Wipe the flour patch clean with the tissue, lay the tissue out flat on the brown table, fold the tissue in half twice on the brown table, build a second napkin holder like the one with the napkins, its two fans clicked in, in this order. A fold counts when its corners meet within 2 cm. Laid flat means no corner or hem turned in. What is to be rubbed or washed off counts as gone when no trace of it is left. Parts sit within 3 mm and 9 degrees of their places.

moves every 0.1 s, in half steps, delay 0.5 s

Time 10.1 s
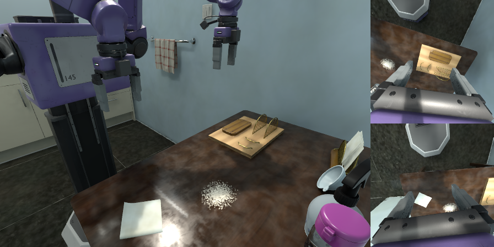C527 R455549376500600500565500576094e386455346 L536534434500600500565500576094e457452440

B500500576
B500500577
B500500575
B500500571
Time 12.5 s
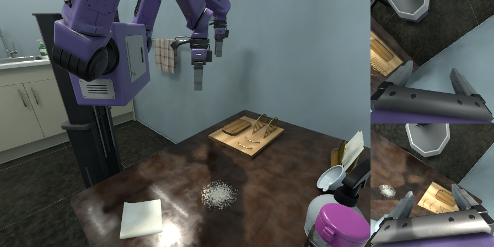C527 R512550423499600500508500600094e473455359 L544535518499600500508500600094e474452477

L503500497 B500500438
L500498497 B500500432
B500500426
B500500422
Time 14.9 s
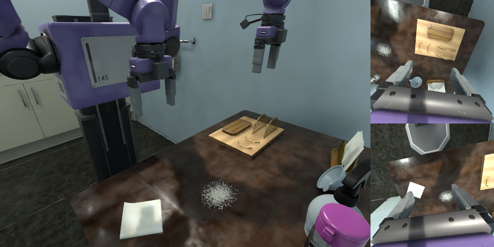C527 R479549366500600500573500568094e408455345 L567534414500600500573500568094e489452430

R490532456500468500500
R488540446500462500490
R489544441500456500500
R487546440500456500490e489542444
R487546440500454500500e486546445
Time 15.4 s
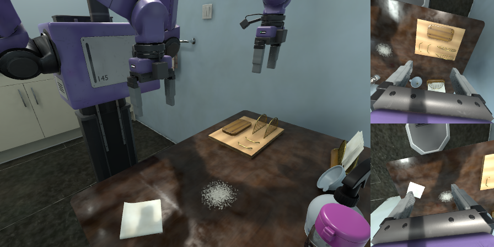C527 R479550366500600500573500569088e408455345 L567534414500600500573500568094e489452430

R485546439500454500491e483546448
R487546437498454499500e484546453
R488544439498456499490e483546455
R487544440499456502500
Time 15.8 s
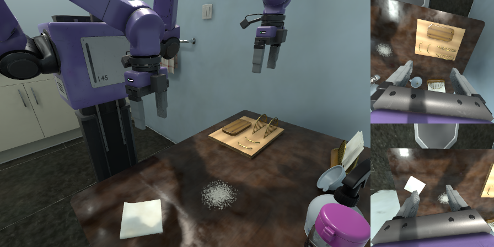C527 R477556358500600500556500583068e406460337 L567534414500600500573500568094e489452430

R487546440499456502490
R487546440500454500500
R487544440498456499495
R488538449498462499500
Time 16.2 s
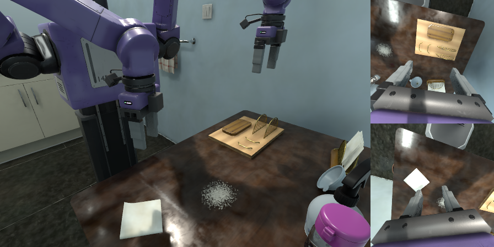C527 R475564347500600501531499595049e404468328 L567534414500600500573500568094e489452430

R489530460498470499500
R495518478500482500500
hold
hold
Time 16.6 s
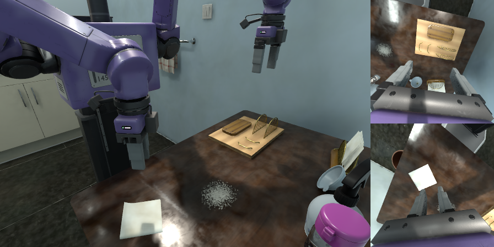C527 R472572336500600500504500600029e401476321 L567534414500600500573500568094e489452430

R500500500
hold
R498502499
R501522498e505514494
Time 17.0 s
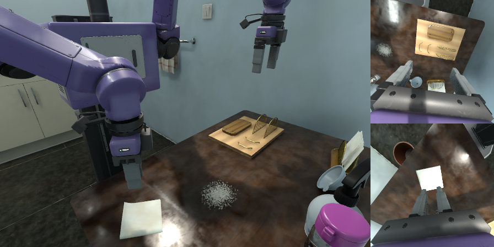C527 R471578329500600500485500599025e398482317 L567534414500600500573500568094e489452430

R501546498e516526490
R501578496e527540486
R501596493e534546487
R501598493498500499500e533548488
R500588497e530546491
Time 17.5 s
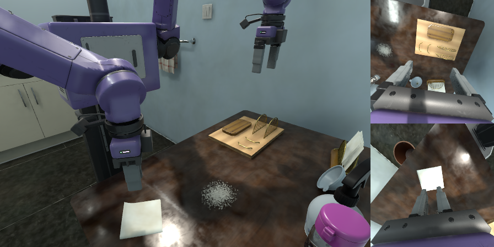C527 R471578328500600500484500599025e398482317 L567534414500600500573500568094e489452430

R501570498
R500554500
R500532500
hold
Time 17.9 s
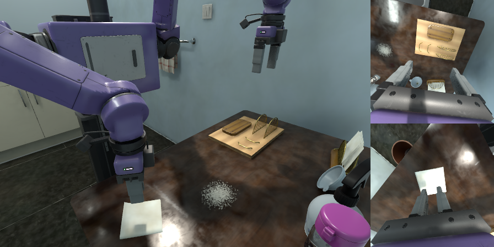C527 R471589328500600500484500599025e402488315 L567534414500600500573500568094e489452430

hold
hold
R500500500
R500502500
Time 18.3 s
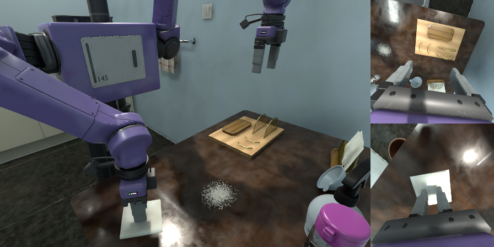C527 R471603327500600500484500599025e407495314 L567534414500600500573500568094e489452430

R504504501
R524506502
R551508503500498500500
R576508505
R590508507500498500500
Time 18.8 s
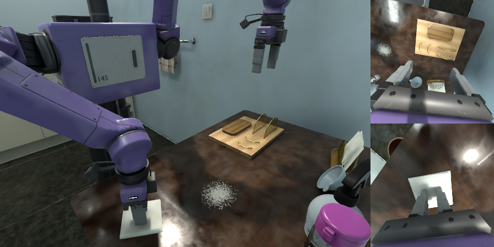C527 R471605327500600500484500599025e408496314 L567534414500600500573500568094e489452430

R595506508500498500500
R597506507500498500500
R597506507
R599506509500498500500
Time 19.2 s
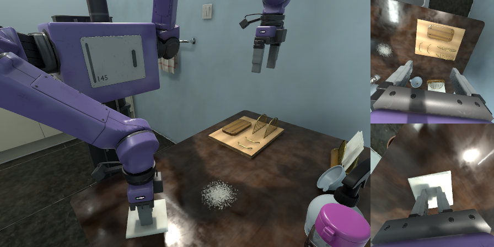C527 R476605327500600499483501599025e411497314 L567534414500600500573500568094e489452430

R599506509498496499500
R599506512
R596506519
R592506529501498498500
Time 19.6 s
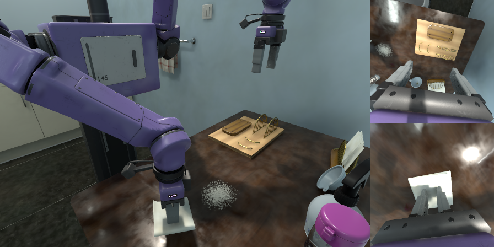C527 R492605329499600500482500598024e423501319 L567534414500600500573500568094e489452430

R585506544
R580508558
R575508567498498499500
R569508570498496499500
